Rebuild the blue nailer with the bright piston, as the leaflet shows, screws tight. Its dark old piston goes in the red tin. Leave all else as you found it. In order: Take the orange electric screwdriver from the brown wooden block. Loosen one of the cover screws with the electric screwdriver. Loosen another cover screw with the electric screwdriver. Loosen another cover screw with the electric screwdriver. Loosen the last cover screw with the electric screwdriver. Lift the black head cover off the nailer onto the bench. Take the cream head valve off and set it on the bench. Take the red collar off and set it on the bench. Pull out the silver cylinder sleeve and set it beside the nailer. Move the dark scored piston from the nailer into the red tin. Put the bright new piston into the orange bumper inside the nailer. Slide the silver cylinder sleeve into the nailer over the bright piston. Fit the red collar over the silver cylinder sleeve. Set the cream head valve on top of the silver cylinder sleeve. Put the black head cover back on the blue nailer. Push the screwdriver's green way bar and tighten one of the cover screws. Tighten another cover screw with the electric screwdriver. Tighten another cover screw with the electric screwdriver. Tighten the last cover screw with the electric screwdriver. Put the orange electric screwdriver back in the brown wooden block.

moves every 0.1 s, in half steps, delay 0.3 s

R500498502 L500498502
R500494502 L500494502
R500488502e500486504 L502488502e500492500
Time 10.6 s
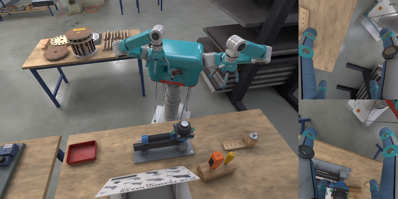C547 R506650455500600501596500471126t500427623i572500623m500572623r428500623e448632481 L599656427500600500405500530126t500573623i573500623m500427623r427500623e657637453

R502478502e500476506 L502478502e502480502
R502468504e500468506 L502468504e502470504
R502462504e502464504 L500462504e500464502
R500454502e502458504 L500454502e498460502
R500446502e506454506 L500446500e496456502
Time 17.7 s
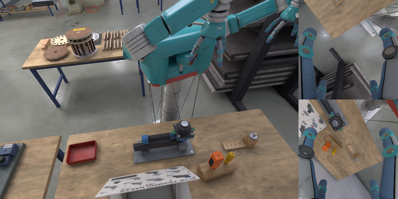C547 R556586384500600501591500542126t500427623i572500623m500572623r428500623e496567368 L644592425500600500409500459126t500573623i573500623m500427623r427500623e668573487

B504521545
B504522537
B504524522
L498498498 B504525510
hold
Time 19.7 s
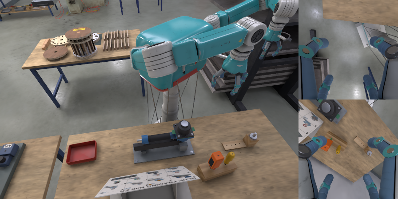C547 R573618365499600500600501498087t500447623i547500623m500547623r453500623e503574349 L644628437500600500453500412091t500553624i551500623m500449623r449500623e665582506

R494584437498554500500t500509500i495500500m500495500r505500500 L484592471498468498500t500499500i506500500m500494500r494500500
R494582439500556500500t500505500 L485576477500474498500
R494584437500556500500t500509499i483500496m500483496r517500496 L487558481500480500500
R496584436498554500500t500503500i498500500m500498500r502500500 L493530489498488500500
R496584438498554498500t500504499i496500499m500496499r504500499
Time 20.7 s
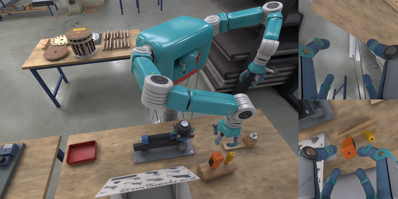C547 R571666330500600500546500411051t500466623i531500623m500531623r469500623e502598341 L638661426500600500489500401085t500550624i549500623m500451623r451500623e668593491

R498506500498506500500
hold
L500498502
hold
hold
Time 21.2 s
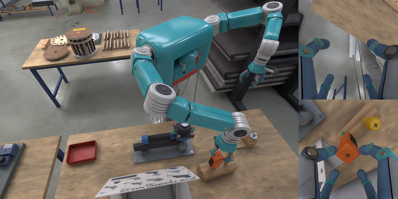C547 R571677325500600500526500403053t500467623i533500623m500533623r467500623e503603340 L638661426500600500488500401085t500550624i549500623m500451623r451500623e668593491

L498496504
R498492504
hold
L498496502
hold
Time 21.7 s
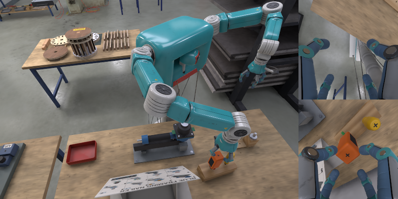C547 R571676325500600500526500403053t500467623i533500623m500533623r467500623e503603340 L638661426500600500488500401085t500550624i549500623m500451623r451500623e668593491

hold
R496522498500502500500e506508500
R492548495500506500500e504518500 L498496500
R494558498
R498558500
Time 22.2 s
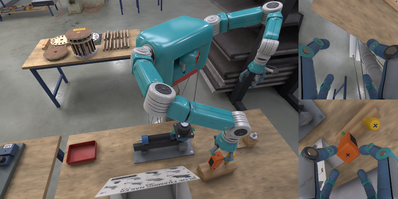C547 R571676325500600500526500403053t500467623i533500623m500533623r467500623e503603340 L638661426500600500489500401085t500550624i549500623m500451623r451500623e667593491

R498560502
R498560504
R498550502
R500538502
R500520500 L500498502
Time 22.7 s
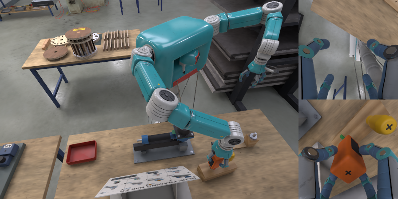C547 R570695324499600500524500403053t500467623i533500623m500533623r467500623e506613340 L638661426500600500489500401085t500550624i549500623m500451623r451500623e667593491

hold
R498498502
hold
hold
hold
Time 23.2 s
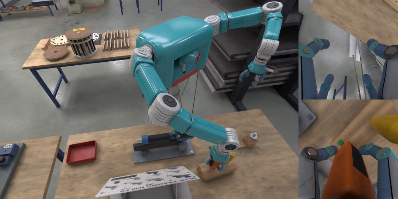C547 R570701324500600500524500403053t500467623i533500623m500533623r467500623e507617341 L638661426500600500488500401085t500550624i549500623m500451623r451500623e667593491

Rt500504500i496500500m500496500r504500500
hold
Rt500504500i495500500m500495500r505500500
Rt500504500i496500500m500496500r504500500
Rt500504500i496500500m500496500r504500500
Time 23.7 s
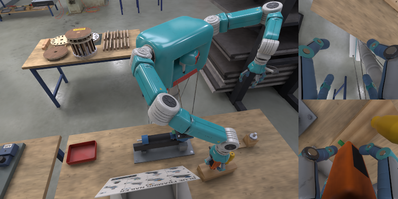C547 R570701324500600500524500403050t500469623i532500623m500532623r468500623e507617341 L638661426500600500489500401085t500550624i549500623m500451623r451500623e667593491

Rt500504500i496500500m500496500r504500500
Rt500504500i496500500m500496500r504500500
Rt500501500i499500500m500499500r501500500
Rt500513494i480500491m500480491r520500491
Rt500526485i464500477m500463477r536500477
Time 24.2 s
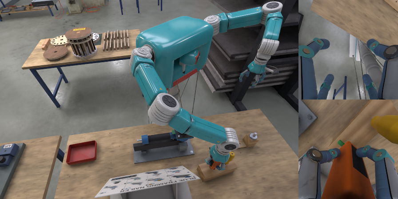C547 R570701324500600500524500403040t500474623i527500623m500527623r473500623e507617341 L638661426500600500489500401085t500550624i549500623m500451623r451500623e667593491

Rt500533477i456500464m500456464r544500464
Rt500532478i457500465m500457465r543500465
Ri457500467m500457466r542500467
Rt500531479
hold
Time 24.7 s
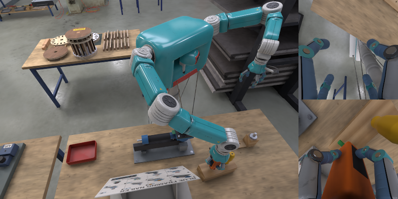C547 R570701324500600500524500403035t500476622i524500622m500525622r476500622e507617341 L638661426500600500489500401085t500550624i549500623m500451623r451500623e667593491

hold
R500474502
R500450502
R500424502e488452495 Le500500500
R498406502e486442497
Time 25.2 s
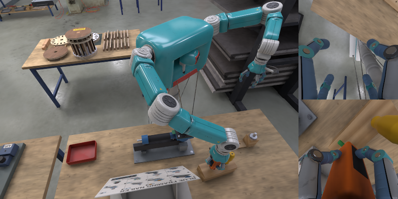C547 R570701324500600500524500403035t500476622i524500622m500525622r476500622e506616341 L638661426500600500489500401085t500550624i549500623m500451623r451500623e667593491

R499398508e484442499
R501398518e486446501
R503404538e490448503
R508410557e493446508
R510418569e499450510
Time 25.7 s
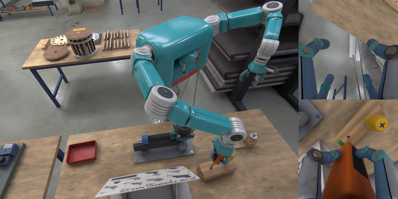C547 R571679326500600500524500403035t500477622i524500622m500525622r476500622e502602340 L638661426500600500489500401085t500550624i549500623m500451623r451500623e667593491

R509426577e501454512
R509428579e505454514
R509430579
R509430581
R511430581
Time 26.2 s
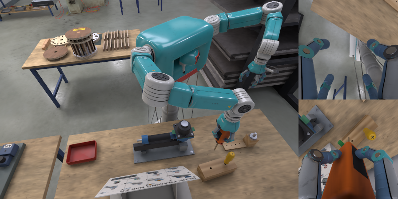C547 R573657343500600500524500403035t500477622i524500622m500525622r476500622e502588343 L638661426500600500489500401085t500550624i549500623m500451623r451500623e667593491

R511430579
R511430579
R509432579
R509436575e522458530
R508446563e518462529
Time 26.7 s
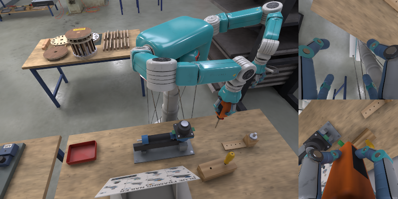C547 R576639364500600500524500403035t500477622i524500622m500525622r476500622e507577349 L638661426500600500489500401085t500550624i549500623m500451623r451500623e667593491

R505458548500502500500
R502476526
R501488508
hold
R498496502
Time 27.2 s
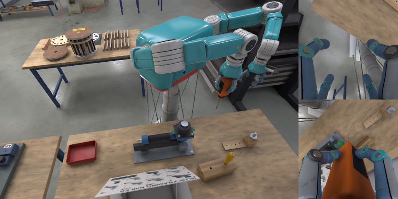C547 R578625381500600500523500403035t500477622i524500622m500525622r476500622e511569355 L638661426500600500489500401085t500550624i549500623m500451623r451500623e667593491

hold
B500500494
B499500482
B498500467
L496496502 B497499455
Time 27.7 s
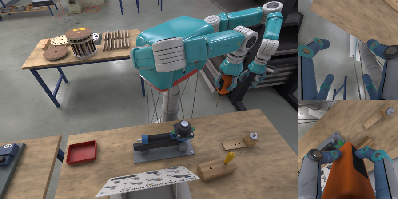C547 R578625381500600500523500403035t500477622i524500622m500525622r476500622e511569355 L638661426500600500489500401085t500550624i549500623m500451623r451500623e668593491

R496496502 L496496500500502500500 B496497445
R498496500 B496496437
R498496498 B496494429
B496492424
L498498502 B495490423
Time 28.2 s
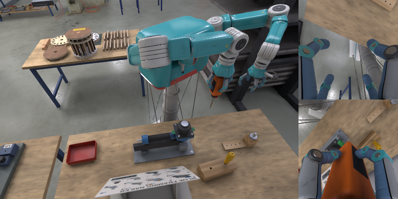C547 R566625378500600500509500400035t500477622i524500622m500525622r476500622e493569362 L632661413500600500473500404085t500550624i549500623m500451623r451500623e670593470

L498498500 B495487426
B495484427
B494482434
B494479446
B494477452
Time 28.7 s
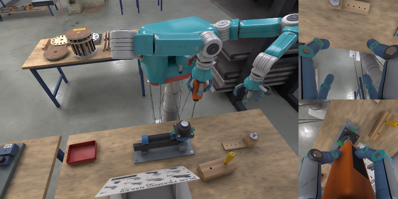C547 R542625374500600500482500402035t500477622i524500622m500525622r476500622e468569379 L615661390500600500448500415085t500550624i549500623m500451623r451500623e668593433

B495475465
L502498504 B496473475
B497472487
hold
R502494506
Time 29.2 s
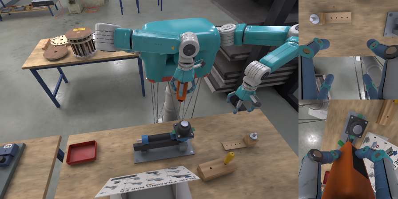C547 R528625375500600500466500406035t500477622i524500622m500525622r476500622e457569391 L603661378500600500435500424085t500550624i549500623m500451623r451500623e663593416

hold
hold
hold
hold
hold
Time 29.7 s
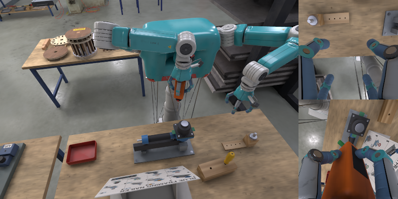C547 R527625376500600500465500406035t500477622i524500622m500525622r476500622e457569392 L602661379500600500434500425085t500550624i549500623m500451623r451500623e663593416

hold
hold
R500512502 B500500500
R500530502
R498546504
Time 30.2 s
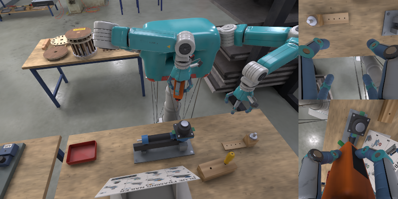C547 R527625376500600500464500407035t500477622i524500622m500525622r476500622e456569392 L602661379500600500434500425085t500550624i549500623m500451623r451500623e663593416

R502556504 L502496504
R504562500500498502500 L504498502
R502560500
R502546504
R498530506t500531480i458501467r542501467
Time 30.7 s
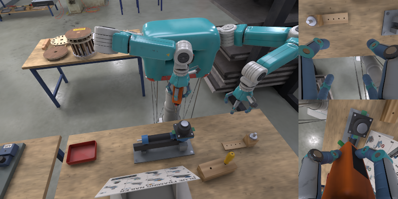C547 R526637376499600500464500407035t500477622i524500622m500525622r476500622e457575389 L601661379500600500433500426085t500550624i549500623m500451623r451500623e663593416

R498512504
L498498500
R500496500i458501467r542501467
Ri458501467r542501467
R498496502500502500500i458501467r542501467
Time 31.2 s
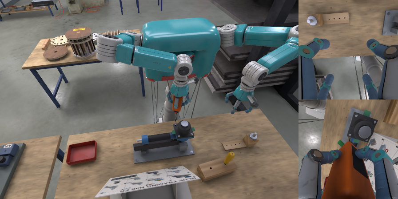C547 R527648376498600500465499406035t500477622i524500622m500525622r476500622e458579387 L602661379500600500434500425085t500550624i549500623m500451623r451500623e663593416

R500502502i458501467r542501467e504498500
R502510498500500500500i458501467r542501467e506502498
R504512496i458501467r542501467e506508496
R504512498i458501467r542501467e504508496
R502506502i458501467m500457465r542501466
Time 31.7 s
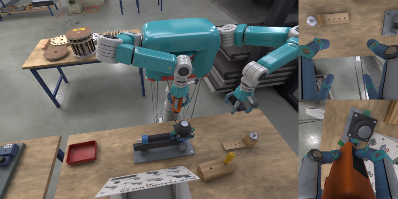C547 R527649375498600500464499407035t500476622i524500622m500525622r476500622e458580387 L602661379500600500434500425085t500550624i549500623m500451623r451500623e663593416

hold
hold
hold
hold
R500500504
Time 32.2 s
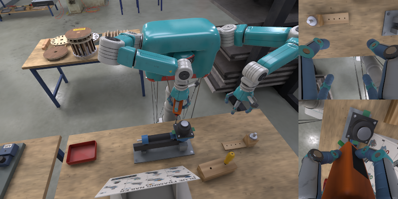C547 R527652374498600500464499407035t500476622i524500622m500525622r476500622e459581386 L602661379500600500434500425085t500550624i549500623m500451623r451500623e663594416

R500506504
R500510504
R500510502
R500508502
R500508504
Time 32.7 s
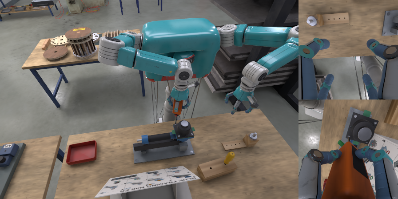C547 R527654375498600500464499407035t500476622i524500622m500525622r476500622e459582386 L602661379500600500434500425085t500550624i549500623m500451623r451500623e663594416

R500510504i458501467m500457466r542501467
R498510502i458501467r542501467
Ri458501467r542501467
Ri458501467r542501467
R498512502i458501467r542501467
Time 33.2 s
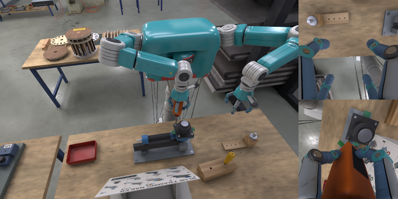C547 R528654375499600499464499407035t500476622i524500622m500525622r476500622e459582385 L602661379500600500434500425085t500550624i549500623m500451623r451500623e663594416

Ri458501467r542501467
Ri458501467r542501467
Ri458501467r542501467
Ri458501467r542501467
Ri458501467r542501467
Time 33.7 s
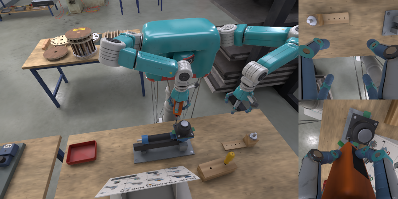C547 R528654375499600499464499407035t500476622i524500622m500525622r476500622e460582385 L602661379500600500434500425085t500550624i549500623m500451623r451500623e663594416

R496512502i458501467r542501467
Ri458501467r542501467
Ri458501467r542501467
R496512502i458501467r542501467
Ri458501467r542501468
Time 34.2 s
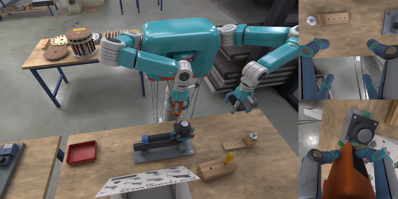C547 R528654375499600499464499407035t500476622i524500622m500525622r476500622e459582385 L602661379500600500434500425085t500550624i549500623m500451623r451500623e663594416

Ri458501467r542501467
R498510502i458501467r542501467
Ri458501467r542501467
Ri458501467r542501467
Ri458501467r542501467
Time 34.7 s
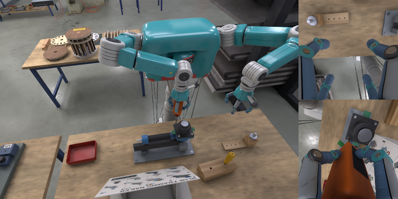C547 R528654375499600499464499407035t500476622i524500622m500525622r476500622e459582385 L602661379500600500434500425085t500550624i549500623m500451623r451500623e663594416

Ri458501467r542501467
Ri458501467r542501468
Ri458501467r542501468
Ri458501467r542501468
Ri458501467r542501468
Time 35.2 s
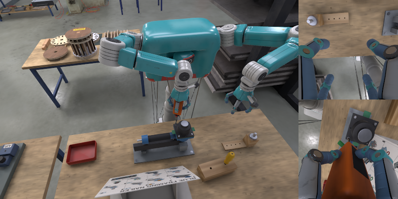C547 R528654375499600499464499407035t500476622i524500622m500525622r476500622e459582385 L602661379500600500434500425085t500550624i549500623m500451623r451500623e663594416

Ri458501467r542502468
Ri458502467r542502468
Ri458502467r542502468
R496512500i458502467r542502468
Ri458502467r542502468
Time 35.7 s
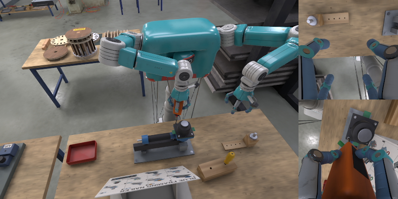C547 R528654375499600499464499407035t500476622i524500622m500525622r476500622e459582386 L602661379500600500434500425085t500550624i549500623m500451623r451500623e663594416

Ri458502467r542502468
Ri458502467r542502468
Ri458502467r542502468
Ri458502467r542502468
Ri458502467r542502468
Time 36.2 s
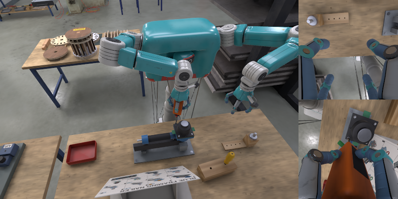C547 R528654375499600499464499407035t500476622i524500622m500525622r476500622e459582385 L602661379500600500434500425085t500550624i549500623m500451623r451500623e663594416

Ri458502467r542502468
Ri458502467r542502468
Ri458502467r542502468
Ri458502467r542502468
R498510502i458502467r542502468
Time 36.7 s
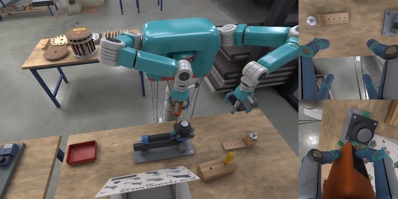C547 R528654375499600499464499407035t500476622i524500622m500525622r476500622e459582385 L602661379500600500434500425085t500550624i549500623m500451623r451500623e663594416

Ri458502467r542502468
R498512502i458502467r542502468
Ri458502467r542502468
R496512502i458502467r542502468
Ri458502467r542502468
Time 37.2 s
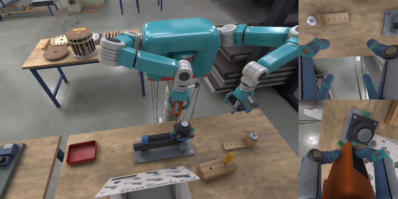C547 R528654375499600499464499407035t500476622i524500622m500525622r476500622e459582386 L602661379500600500434500425085t500550624i549500623m500451623r451500623e663594416

Ri458502467r542502468
Ri458502467r542502468
Ri458502467r542502468
Ri458502467r542502468
Ri458502467r542502468
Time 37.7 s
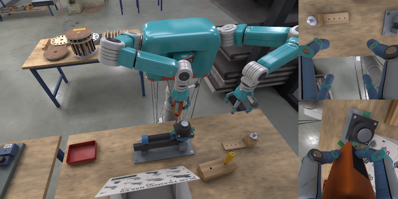C547 R528654375499600499464499407035t500476622i524500622m500525622r476500622e459582386 L602661379500600500434500425085t500550624i549500623m500451623r451500623e663594416

Ri458502467r542502468
Ri458502467r542502468
Ri458502467r542502468
Ri458502467r542502468
Ri458502467r542502468
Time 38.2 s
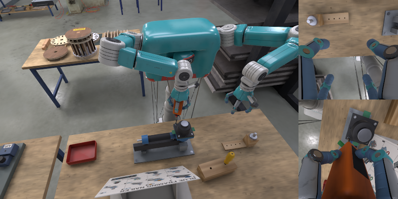C547 R528654375499600499464499407035t500476622i524500622m500525622r476500622e459582386 L602661379500600500434500425085t500550624i549500623m500451623r451500623e663594416

Ri458502467r542502468
Ri458502467m501457467r542502468
Ri458502467m501457467r542502468
Ri458502467m501457467r542502468
Ri458502467r542502468
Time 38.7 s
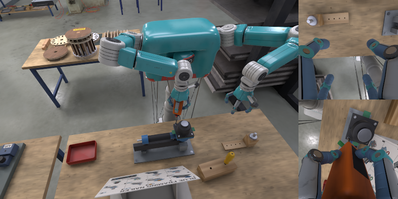C547 R528654375499600499464499407035t500476622i524500622m500525622r476500622e459582386 L602661379500600500434500425085t500550624i549500623m500451623r451500623e663594416

Ri458502467m501457467r542502468
Ri458502467m501457467r542502468
Ri458502467m501457467r542502468
Ri458502467m501457467r542502468
Ri458502467m501457467r542502468
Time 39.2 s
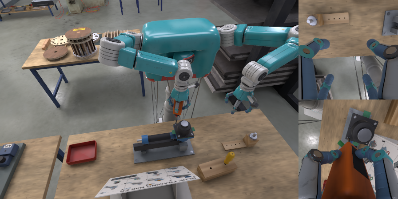C547 R528654375499600499464499407035t500476622i524500622m500525622r476500622e459582386 L602661379500600500434500425085t500550624i549500623m500451623r451500623e663594416

Ri458502467m501457467r542502468
Ri458502467m501457467r542502468
Ri458502467m501457467r542502468
Rt500531479i458502467m501457467r542502468
Ri458502467m501457467r542502468
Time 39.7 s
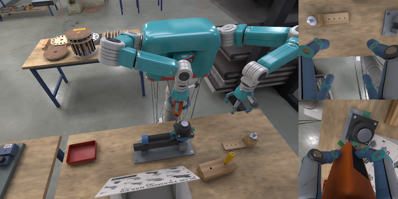C547 R528654375499600499464499407035t500476622i524500622m500525622r476500622e459582386 L602661379500600500434500425085t500550624i549500623m500451623r451500623e663594416

Ri458502467m501457467r542502468
Ri458502467m501457467r542502468
Ri458502467m501457467r542502468
Ri458502467m501457467r542502468
Ri458502467m501457467r542502468
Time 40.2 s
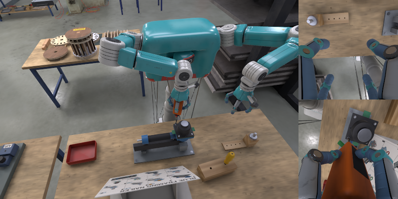C547 R528654375499600499464499407035t500477622i524500622m500525622r476500622e459582386 L602661379500600500434500425085t500550624i549500623m500451623r451500623e663594416

Ri458502467m501457467r542502468
Ri458502467m501457467r542502468
Ri458502467m501457467r542502468
Ri458502467m501457467r542502468
Ri458502467m501457467r542502468
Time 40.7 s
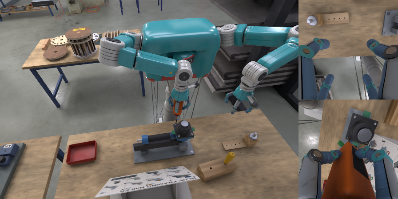C547 R528654375499600499464499407035t500477622i524500622m500525622r476500622e459582386 L602661379500600500434500425085t500550624i549500623m500451623r451500623e663594416

Ri458502467m501457467r542502468
Ri458502467m501457467r542502468
Ri458502467m501457467r542502468
Ri458502466m501457466r542502468
Ri458502466m501457466r542502468
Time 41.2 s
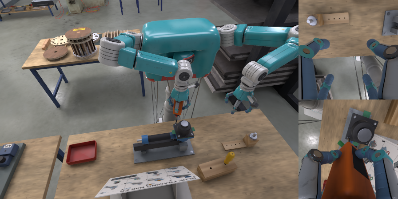C547 R528654375499600499464499407035t500477622i524500622m500525622r476500622e459582386 L602661379500600500434500425085t500550624i549500623m500451623r451500623e663594416

Ri458502466m501457466r542502468
Ri458502467m501457467r542502468
Ri458502467m501457467r542502468
Ri458502466m501457466r542502468
R498500502i458502466m501457466r542502468
